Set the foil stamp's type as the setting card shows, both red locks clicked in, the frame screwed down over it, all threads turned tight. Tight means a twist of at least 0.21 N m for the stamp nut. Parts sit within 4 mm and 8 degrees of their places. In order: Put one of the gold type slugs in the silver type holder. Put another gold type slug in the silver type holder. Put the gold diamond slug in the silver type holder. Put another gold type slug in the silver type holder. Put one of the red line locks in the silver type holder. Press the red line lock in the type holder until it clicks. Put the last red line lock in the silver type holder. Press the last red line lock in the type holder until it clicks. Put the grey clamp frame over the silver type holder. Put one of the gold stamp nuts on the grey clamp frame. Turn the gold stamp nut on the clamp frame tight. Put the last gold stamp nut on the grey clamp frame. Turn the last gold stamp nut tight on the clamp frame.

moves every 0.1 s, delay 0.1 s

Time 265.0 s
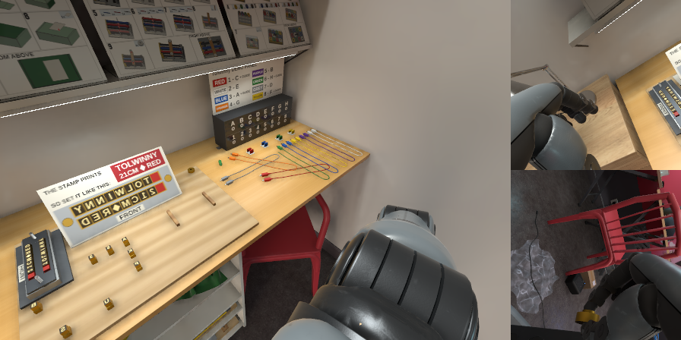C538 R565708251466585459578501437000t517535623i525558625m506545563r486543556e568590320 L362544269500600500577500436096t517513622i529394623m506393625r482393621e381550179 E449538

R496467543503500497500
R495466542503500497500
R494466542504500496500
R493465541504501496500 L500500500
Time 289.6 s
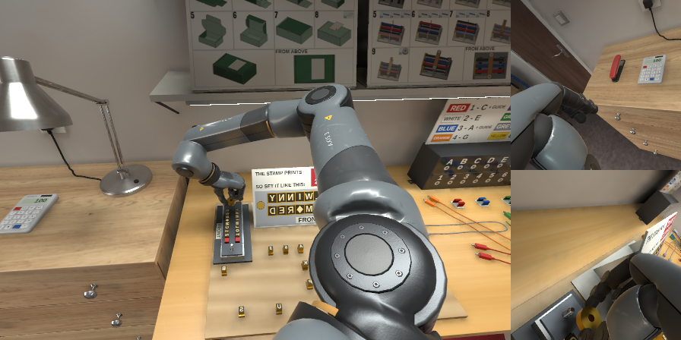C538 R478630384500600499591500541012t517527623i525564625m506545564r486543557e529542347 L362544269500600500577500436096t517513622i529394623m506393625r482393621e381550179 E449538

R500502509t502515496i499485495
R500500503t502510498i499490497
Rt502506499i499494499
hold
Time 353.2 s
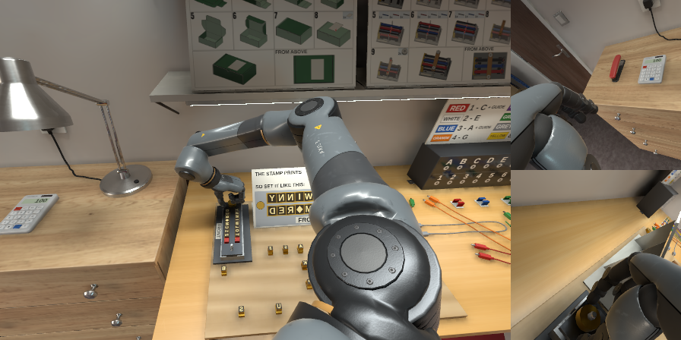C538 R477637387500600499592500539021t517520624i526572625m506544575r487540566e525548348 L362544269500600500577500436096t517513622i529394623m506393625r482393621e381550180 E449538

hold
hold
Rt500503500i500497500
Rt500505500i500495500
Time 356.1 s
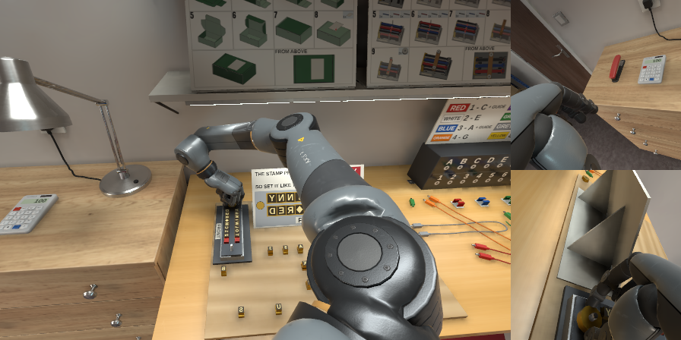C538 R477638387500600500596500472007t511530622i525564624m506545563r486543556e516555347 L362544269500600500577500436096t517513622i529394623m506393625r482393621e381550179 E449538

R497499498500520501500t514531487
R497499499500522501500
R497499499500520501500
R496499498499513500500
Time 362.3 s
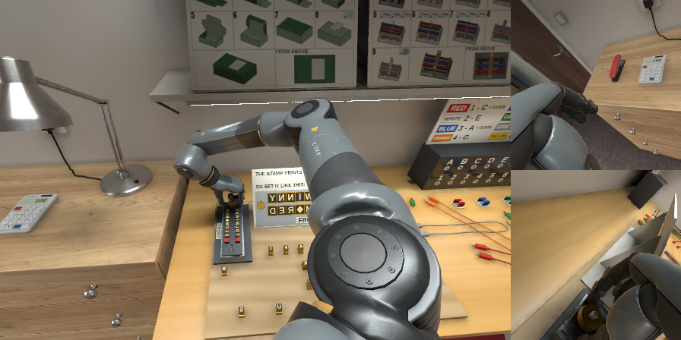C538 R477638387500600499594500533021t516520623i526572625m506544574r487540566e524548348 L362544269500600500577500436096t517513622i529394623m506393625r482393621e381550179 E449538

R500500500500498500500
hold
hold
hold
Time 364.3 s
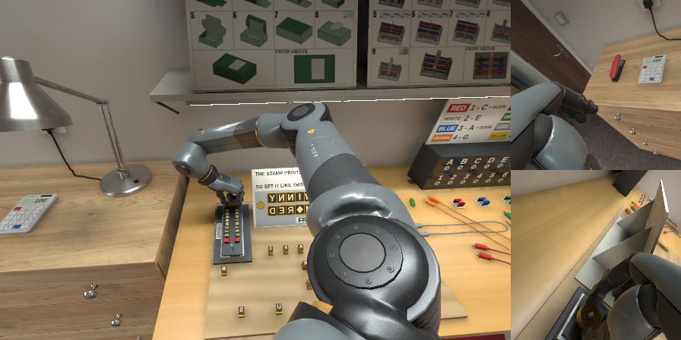C538 R477638387500600500600500509009t514530623i525567624m506544572r487540564e521550348 L362544269500600500577500436096t517513622i529394623m506393625r482393621e381550179 E449538

Rt508529488i498471488m500500497
Rt509531487i498470487m500500497r500500497
Rt509532486i498470486m500500497
R500499499500505500500t509533486i498469486m500500497r500501497
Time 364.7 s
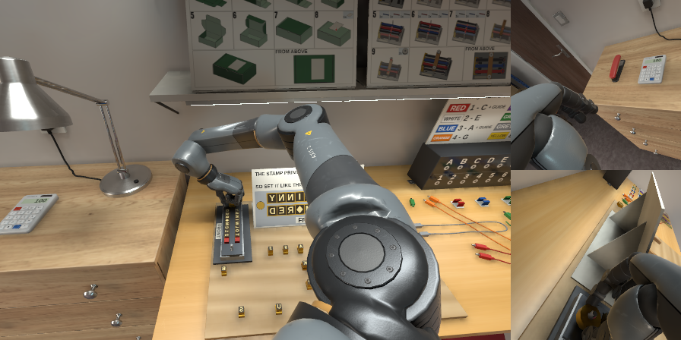C538 R477638387500600500600500505008t514530623i525566624m506544568r487540560e520551348 L362544269500600500577500436096t517513622i529394623m506393625r482393621e381550179 E449538

R500499499500514500500m500500497
R499499500500520501500r500501498
R499499500500522501500m500501498r500501499
R499499499500516500500
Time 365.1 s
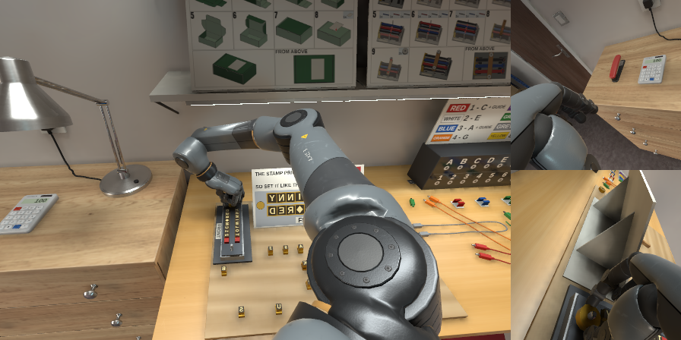C538 R477638387499600500598501482007t512532622i525565624m506544564r487541557e518553348 L362544269500600500577500436096t517513622i529394623m506393625r482393621e381550179 E449538

R499499499500507500500
Rt513532486r500501499
hold
hold
R499499499500510500500t515532485i498469485
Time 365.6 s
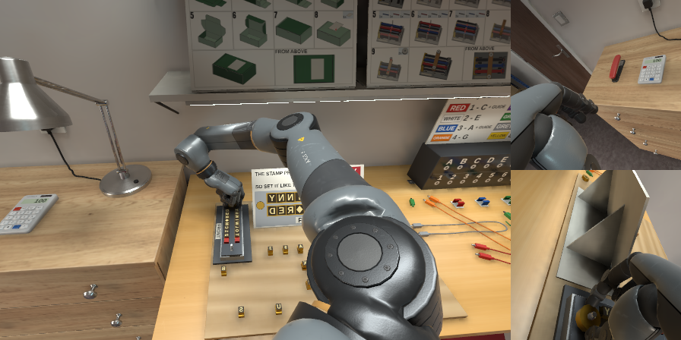C538 R477638387500600500596500472007t511532622i525565624m506545564r486543556e516555348 L362544269500600500577500436096t517513622i529394623m506393625r482393621e381550179 E449538

R499499499500520500500
R498499500500522501500
R498499500500520501500
R501499504501513500500t512529487
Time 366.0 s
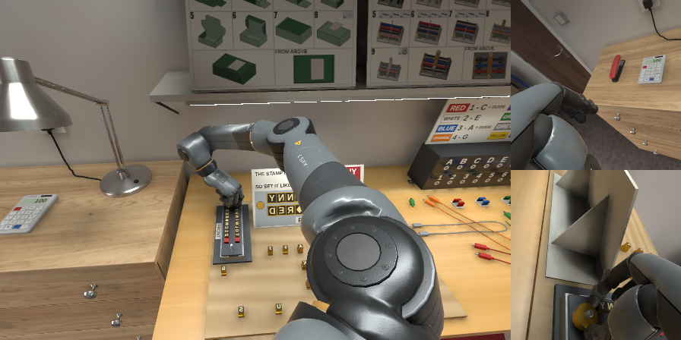C538 R476638386499600499588500452005t514534622i525565624m506545564r486543556e515558348 L362544269500600500577500436096t517513622i529394623m506393625r482393621e381550180 E449538

hold
hold
hold
R503499506t508521492i498476490
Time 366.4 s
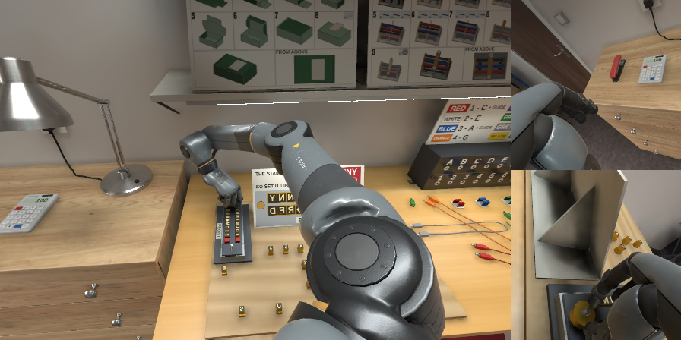C538 R476638386499600499582500442003t515535622i525565624m506545564r486543556e514559348 L362544269500600500577500436096t517513622i529394623m506393625r482393621e381550180 E449538

Rt503507498i499491498
Rt500499500i500501500 L501500502
Rt501499500i500501500
R502500504t501499500i500501500
R502501502500500500500t502499500i500501500
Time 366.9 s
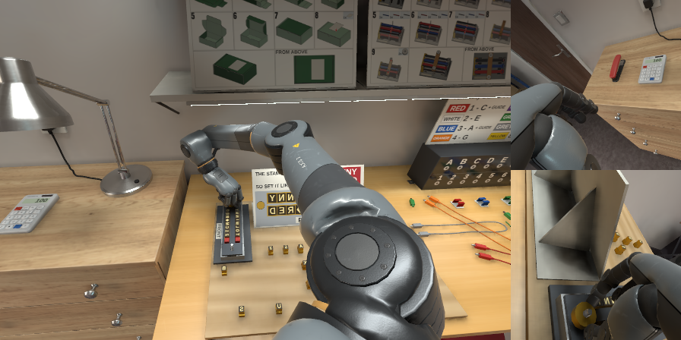C538 R476637387499600500581500442007t513533622i525568625m506545564r486543556e514559347 L362544269500600500577500436096t517513622i529394623m506393625r482393621e381550180 E449538

Rt502493500i500505500m500500502r500499502
Rt504488501i501507500m500499505r500499505
R501500501t504488501m500498507r500497506
Rt503492501i500501500m500499508r500498506
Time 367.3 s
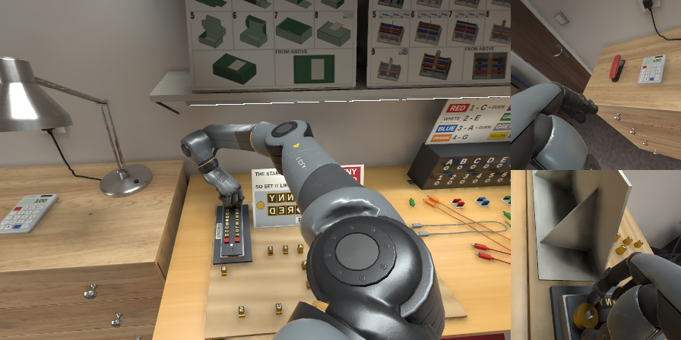C538 R476638387499600499581500442016t515526622i526572625m506545566r487542558e514559347 L362544269500600500577500436096t517513622i529394623m506393625r482393621e381550180 E449538

R500499500500497500500t501498501i500498500m500500506r500499505
R501498500500482500500t500501500i500497500r500500504
R502497500501465500500m500500502
R502497500501455500500m500500501
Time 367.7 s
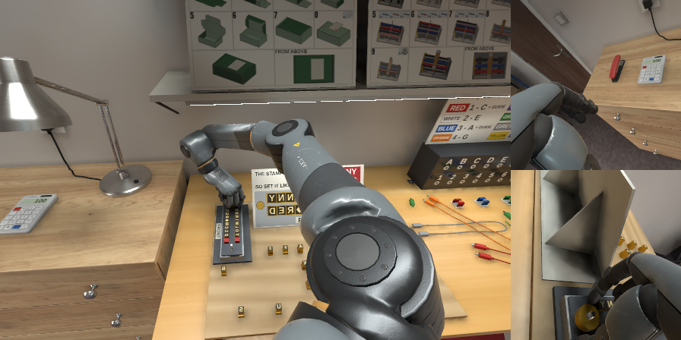C538 R476637387499600499588500452022t517519624i526573625m506544574r487540565e515558347 L362544269500600500577500436096t517513622i529394623m506393625r482393621e381550179 E449538

R502498499500450500500
R502501499500452500500 L500499499
R502503500500459500500
R501502500500476499500
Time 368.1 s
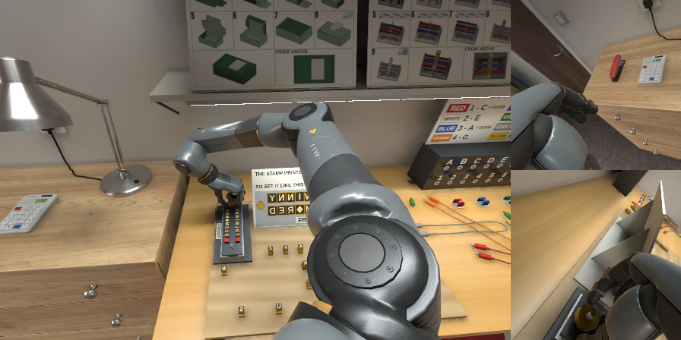C538 R477637387499600500598501521021t517520623i526572625m506544575r487540566e523549348 L362544269500600500577500436096t517513622i529394623m506393625r482393621e381550180 E449538

R500501500500492499500
hold
hold
Rt500501500i500498500
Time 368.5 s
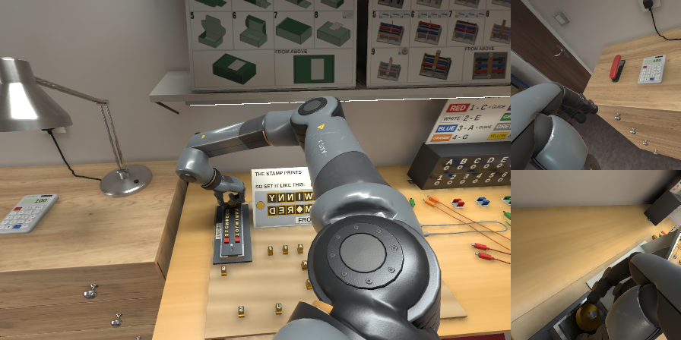C538 R477638387500600499591500542021t517520623i526572625m506544575r487540566e526548348 L362544269500600500577500436096t517513622i529394623m506393625r482393621e381550179 E449538

Rt500504500i500496500
Ri500496500
R500500501i500496500
Rt499503500i500501500
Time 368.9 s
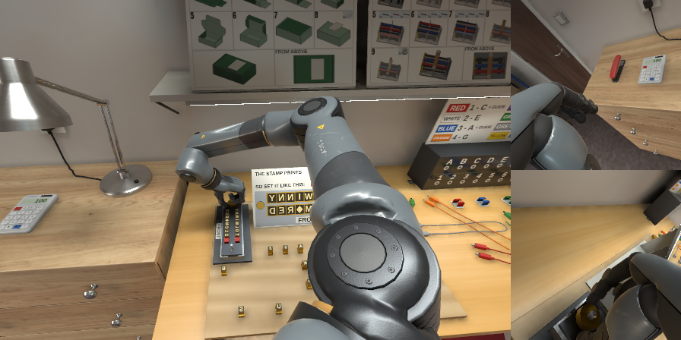C538 R477637387500600499591500542016t517523623i526569625m506544575r487540566e526548348 L362543269500600500577500436096t517513622i529394623m506393625r482393621e381550179 E449538

Rt499503500
Rt500503500
Rt500503500
Rt500503500
Rt500499500
Rt501507498i499491498m500500499r500500499
Rt502519494i498480494m500500497r500500497
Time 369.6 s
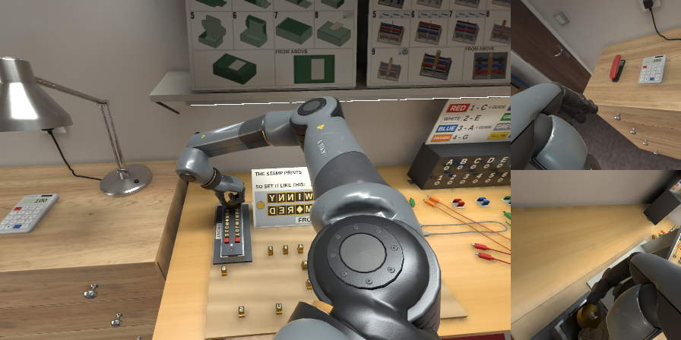C538 R477638387500600499591500542014t517527623i526570625m506544575r487540566e526548348 L362544269500600500577500436096t517513622i529394623m506393625r482393621e381550179 E449538

Rt504531488i498470487
Rt504532487i497469486m500500497r500500497
R500499499500502500500t505533486m500500497r500500497
R500499498500511500500m500500497
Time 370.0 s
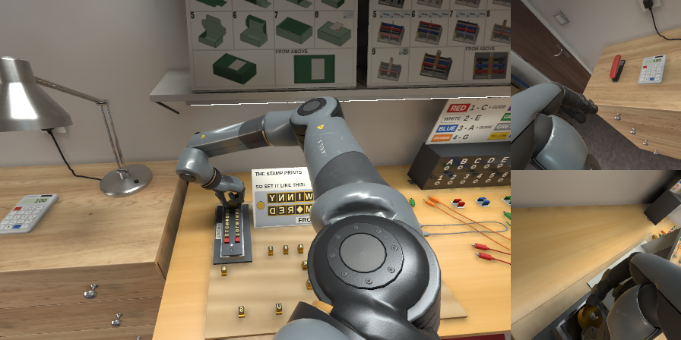C538 R477638387500600499591500541008t514530622i525566624m506544571r487540563e526548348 L362544269500600500577500436096t517513622i529394623m506393625r482393621e381550179 E449538

R500499498500520500500t508525491i498475490m500500497r500500497
R500499498500524500500m500500497r500500497
R499499497500524500500t512528489i498472488m500500497
R500498497500515500500t514531487i497469486m500500497r500501498
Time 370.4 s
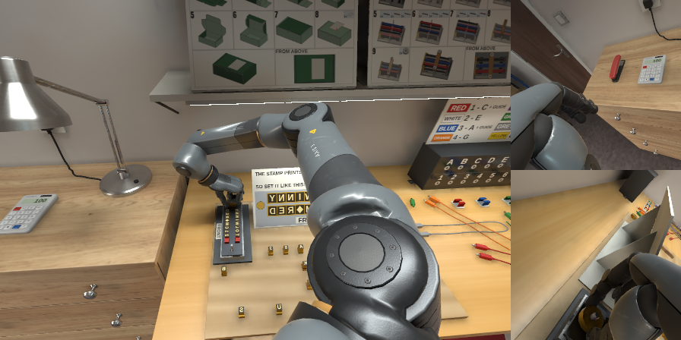C538 R477638387500600500599500514007t509531622i525566624m506544567r487540559e522550348 L362544269500600500577500436096t517513622i529394623m506393625r482393621e381550179 E449538

R499498499500506501500m500500497
Rm500501498r500501499
Rt513528488r500501499
Rt510521492i498477490
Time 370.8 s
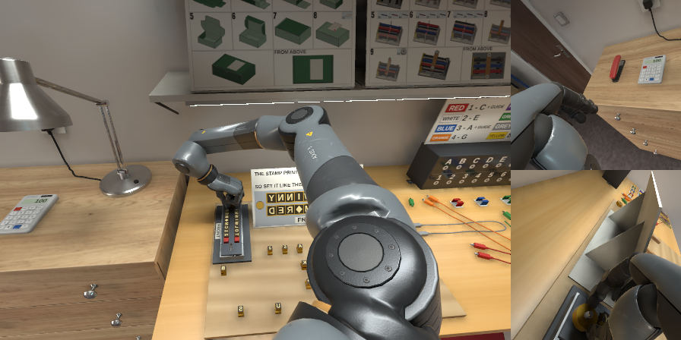C538 R477638386500600499600500505003t511534621i525564624m506544564r487541558e520552349 L362543269500600500577500436096t517513622i529394623m506393625r482393621e381550180 E449538

Rt503507498i499492497
Rt500499500i500501500m500499501r500499501
Rt500498500i500501500
Rt501498500i500501500
Rt501498500
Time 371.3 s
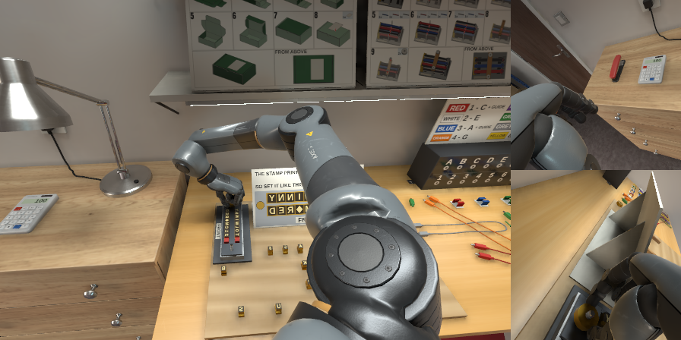C538 R477637387500600499600501504007t509533621i525568624m506544565r487541558e520552348 L362543269500600500577500436096t517513622i529394623m506393625r482393621e381550180 E449538

Rt502492501i500504500m500500501r500500501
Rt505489502i500505500m500500505r500500505
Rt506489502i500506500m500500506r500499506
Rt505495501i500503500m500500506r500499506
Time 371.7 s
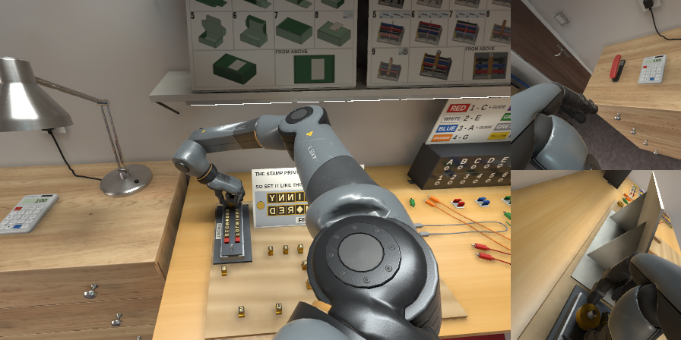C538 R477637387499600499600501505015t512526622i526571624m506544566r487541559e520552348 L362544269500600500577500436096t517513622i529394623m506393625r482393621e381550179 E449538

R501500500500496500500i500499500m500500505r500500504e499495501
R501500500500479500500m500500504
R501499500500464500500
R502499500500472500500r500500501
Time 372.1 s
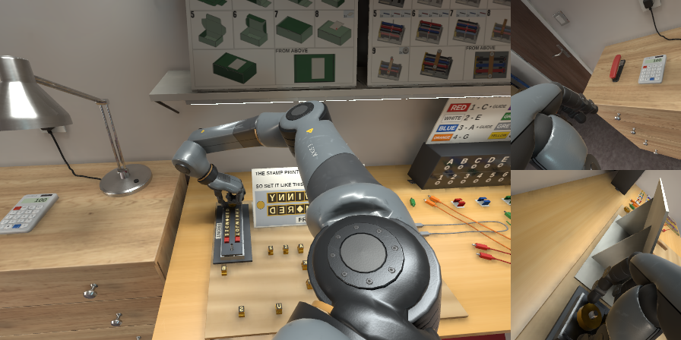C538 R477637387499600499598501518021t516520623i526573624m506543573r487540566e522549348 L362543269500600500577500436096t517513622i529394623m506393625r482393621e381549179 E449538

hold
hold
hold
hold
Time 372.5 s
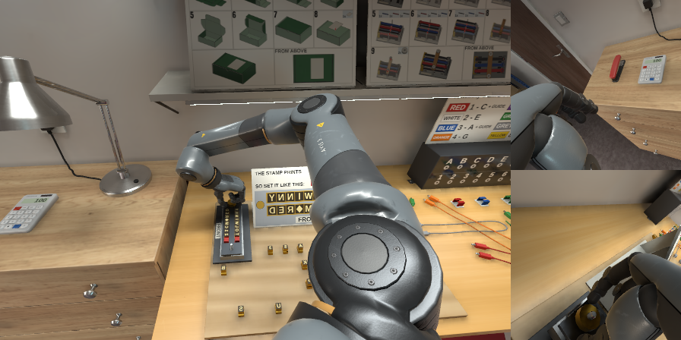C538 R477637387499600499591501542021t516520623i526572624m506543574r487540567e525546348 L362543269500600500577500436096t517513622i529394623m506393625r482393621e381549180 E449538

hold
hold
hold
hold
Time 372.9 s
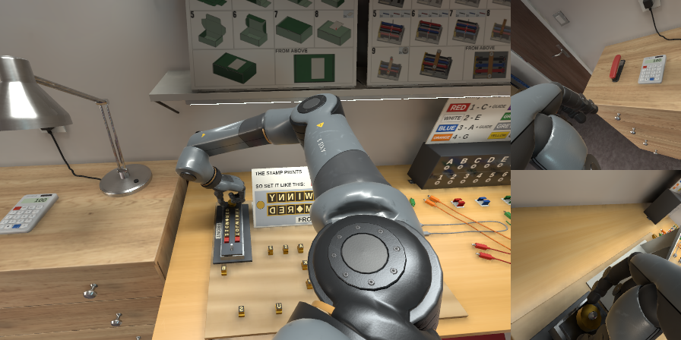C538 R477637387500600499591501542021t516520623i526572624m506543574r487540567e526546348 L362543269500600500577500436096t517513622i529394623m506393625r482393621e381549180 E449538

hold
hold
R501500499
hold
hold
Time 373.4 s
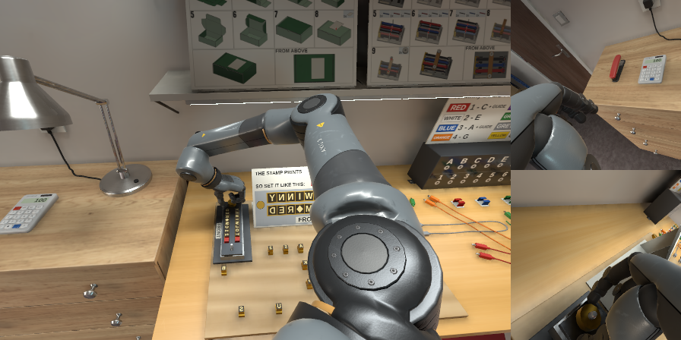C538 R477637387500600499591501542021t516520623i526572624m506543574r487540567e526546348 L362543269500600500577500436096t517513622i529394623m506393625r482393621e381549180 E449538

Rt501504500i500497500
hold
Rt500504500i500497500
Rt500503500i500497500
Rt500503500i500497500
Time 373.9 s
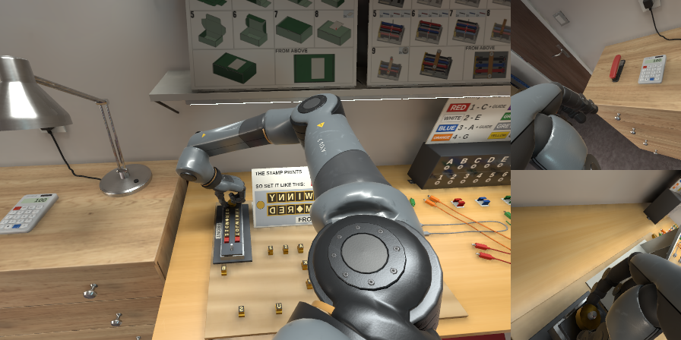C538 R477637387500600499591501541016t517524623i526570624m506543574r487540567e526546348 L362543269500600500577500436096t517513622i529394623m506393625r482393621e381549180 E449538

Rt500503500i500497500
Rt500503500i500502500
Rt500504499i499495499
Rt502517495i499482494m500500498r500500498
Rt503528489i498471488m500500497r500500497
R500500499500505500500
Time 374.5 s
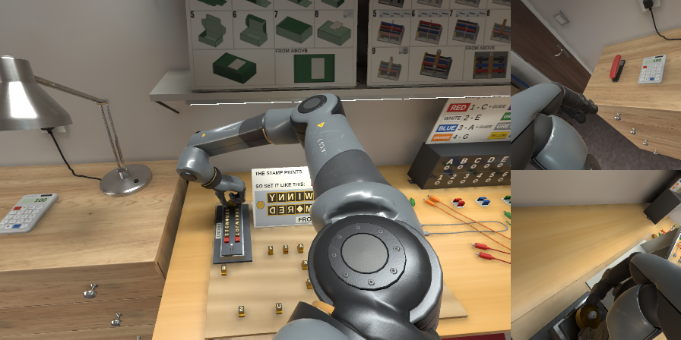C538 R477637387500600499591501541011t517528623i525567624m506544574r487540566e526546348 L362543269500600500577500436096t517513622i529394623m506393625r482393621e381549180 E449538

R500499499500515500500t505529489i498472488m500500497r500500497
R500499499500523500500i498471488m500500497r500500497
R499499498500526500500t509531488i497469486m500500497
R499499498500520500500t511531487m500500497r500500497
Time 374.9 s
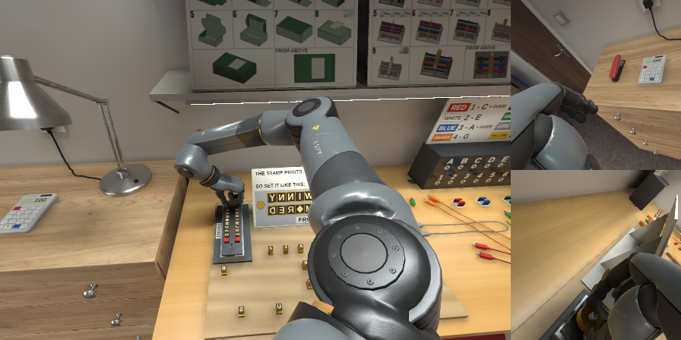C538 R477637387500600499597501523008t511530622i525565624m506544570r487540562e523548348 L362543269500600500577500436096t517513622i529394623m506393625r482393621e381549179 E449538

Rt511526490i498473488m500500497
R498499503500502500500t512528488i498471486m500500497r500501497
R498499503m500500497
Rt513528488r500501498
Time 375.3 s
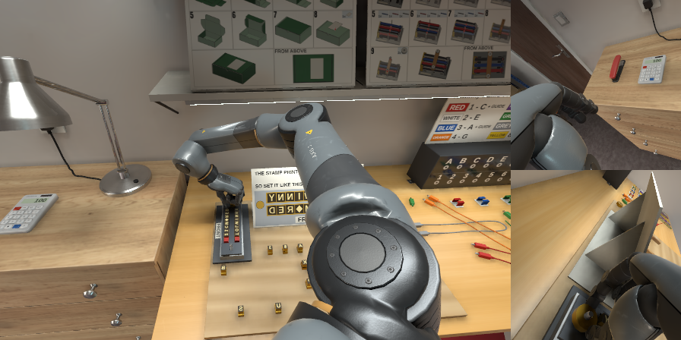C538 R477637386500600499600500505004t511533622i525563624m506544566r487540559e520551348 L362543269500600500577500436096t517513622i529394623m506393625r482393621e381549180 E449538

R498499503501500501500t507514496i499485495r500500499
Rt500499500i500499500m500500502r500499501
Rt500499500i500501500m500500502
Rt500498500i500501500
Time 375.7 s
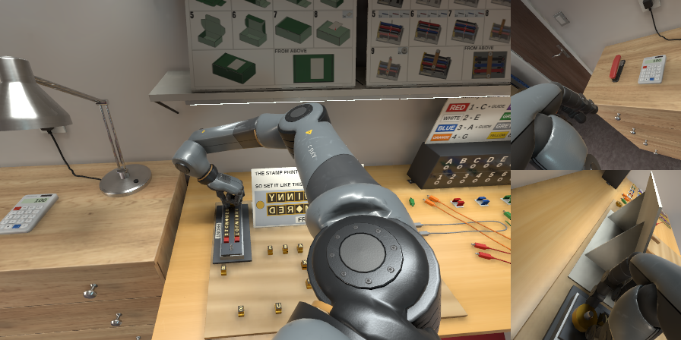C538 R477637386500600499600500504005t510533622i525564624m506544565r487541558e520551348 L362543269500600500577500436096t517513622i529394623m506393625r482393621e381549180 E449538

Rt501498500i500501500
Rt501498500i500501499
Rt504490501i501505500m500500503r500500503
Rt507489501i501507500m500500506r500500505
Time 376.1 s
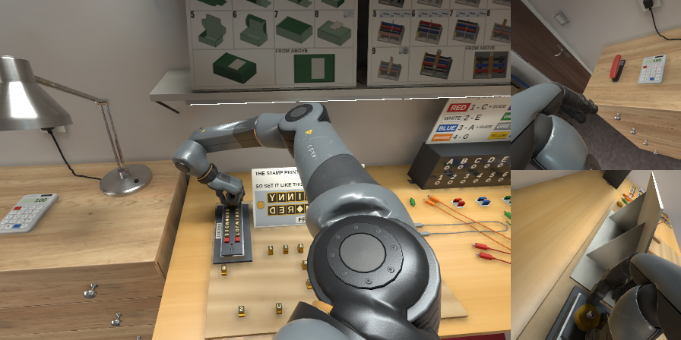C538 R477637387500600499600500504010t510530622i525568624m506544566r487540559e520551348 L362543269500600500577500436096t517513622i529394623m506393625r482393621e381549180 E449538

Rt506491502i501507501m500500506r500500506
Rt503497501i500502501m500500505r500500505
R501500500500489500500i500498501
R502500500500468500500i500497500m500500502
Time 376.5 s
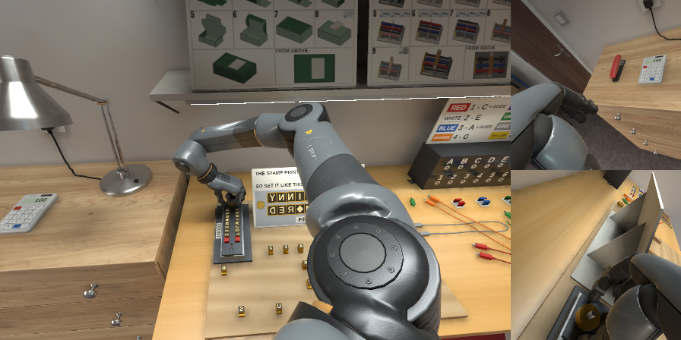C538 R477637387499600499600501505023t516519623i526575625m506543573r487540565e520551348 L362543269500600500577500436096t517513622i529394623m506393625r482393621e381549180 E449538

R502499500500465500500
R501499499500482500500
hold
hold
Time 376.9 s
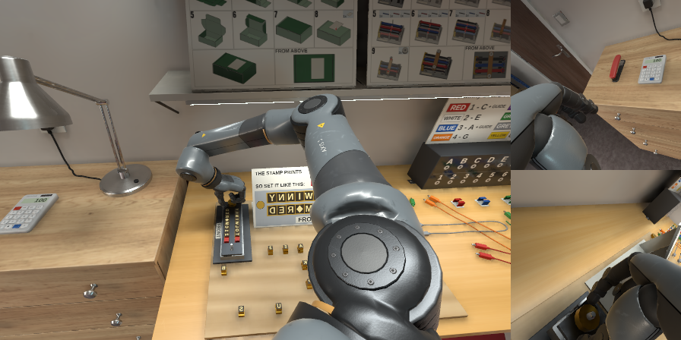C538 R477637387500600499591501542021t516520623i526572625m506543575r487540566e526547348 L362543269500600500577500436096t517513622i529394623m506393625r482393621e381549180 E449538

hold
hold
hold
Rt500504500i499495500
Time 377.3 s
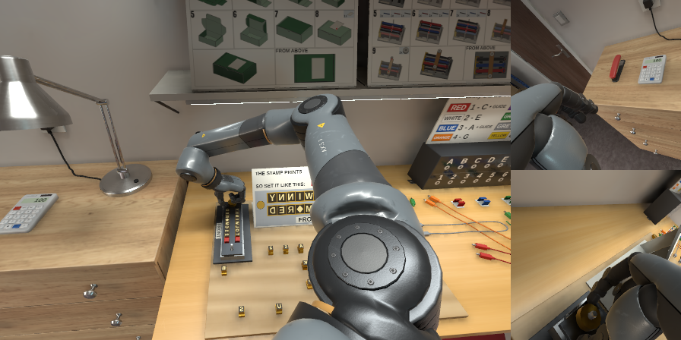C538 R477637387500600499591501542021t516520623i526572625m506543575r487540566e526547348 L362543269500600500577500436096t517513622i529394623m506393625r482393621e381549179 E449538

hold
R500500501t500504500i499495500
Rt500504500i500499500
Rt500504500
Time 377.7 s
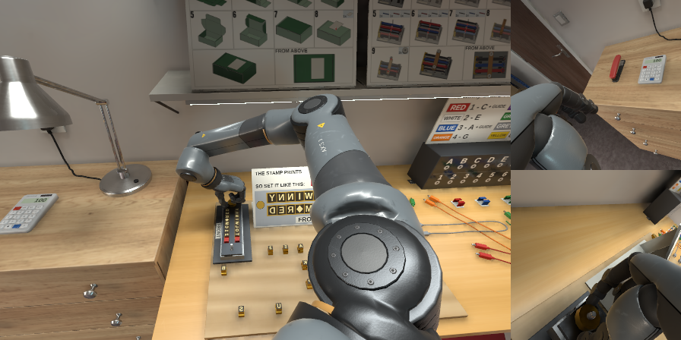C538 R477637387500600499591501541016t516523623i525568625m506543575r487540566e526547348 L362543269500600500577500436096t517513622i529394623m506393625r482393621e381549180 E449538

Rt500504500i500501500
Rt501500500i500499500
Rt502512497i499485496m500500499r500500499
Rt503525492i498473490m500500497r500500497
Rt504534486i497466484
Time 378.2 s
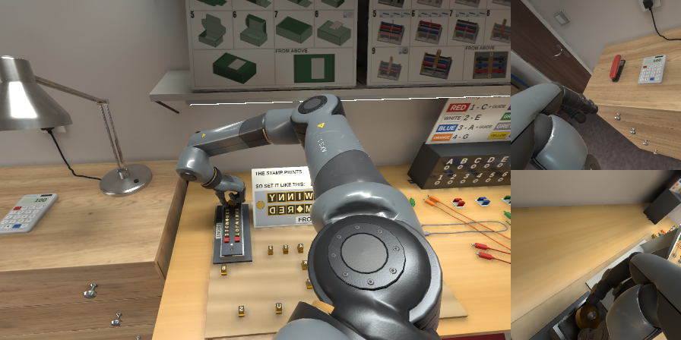C538 R477637387500600499591501542012t517527623i525567625m506543575r487540566e526547348 L362543269500600500577500436096t517513622i529394623m506393625r482393621e381549180 E449538

R500499499500505500500m500500497r500500497
R499499499500516500500t506531488i497470486m500500497r500500497
R499499498500523500500t508525492i498475490m500500497
R499499498500525500500t511527490i498472488m500500497r500500497
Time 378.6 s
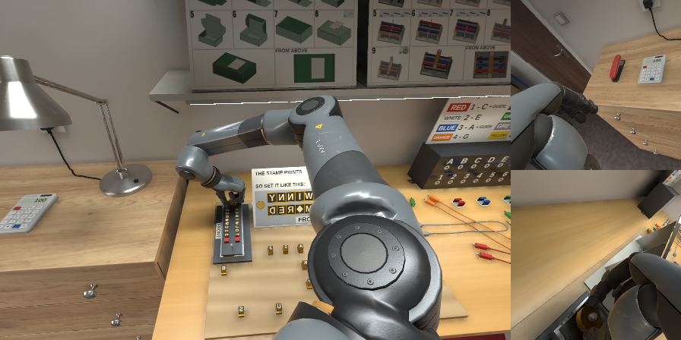C538 R477637387500600499595500531008t511530622i525565624m506544571r487540562e524548348 L362543269500600500577500436096t517513622i529394623m506393625r482393621e381549179 E449538

R498499498500520500500t512531487i497469485m500500497r500500497
Rt512532486i498468484m500500497
Rm500500497r500501498
Rt512529488i497468484m500500497
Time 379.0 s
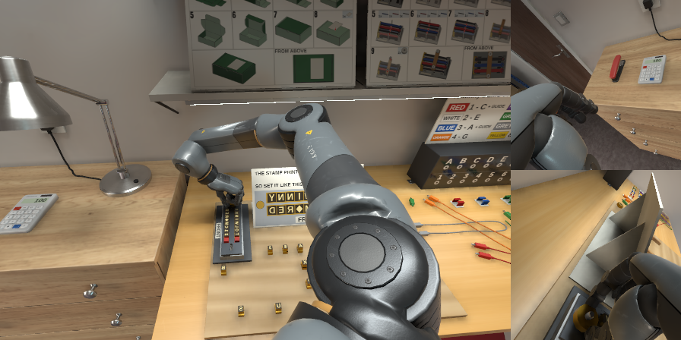C538 R477637386500600499600500505005t511533622i525564624m506544567r487540559e520551349 L362543269500600500577500436096t517513622i529394623m506393625r482393621e381549180 E449538

Rt513529488m500501498r500501499
R498499503500505501500
R498499503500512501500t513529487m500501499r500501499
R498499504501513501500
